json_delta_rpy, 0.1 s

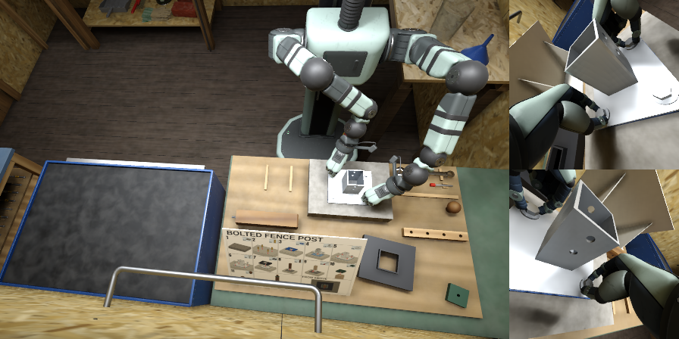R 457 7 93, 1 0 -100, 86 -51 1, 4, tips 12 28 105, 13 53 105, 5 38 53, -8 35 48. L 552 126 93, 0 0 -100, -44 90 0, 5, tips 14 -28 104, 13 -52 105, 6 -38 53, -8 -35 48. Base. Camera 889 -161 1136, -38 -12 -92, -10 99 -9

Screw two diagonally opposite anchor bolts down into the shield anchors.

{"right": {"position": {"x": 0.0, "y": 0.4, "z": 0.0}, "grip": 0.00, "thumb": {"thumb_x": -0.5, "thumb_y": -3.0, "thumb_z": 2.0}, "index": {"index_x": -1.2, "index_y": 1.9, "index_z": 0.9}}, "left": {"grip": 0.00, "thumb": {"thumb_x": 0.1, "thumb_y": 2.1, "thumb_z": 1.8}, "index": {"index_x": -0.9, "index_y": -2.3, "index_z": 1.1}, "ring": {"ring_x": 0.0, "ring_y": -0.9, "ring_z": -0.9}}}
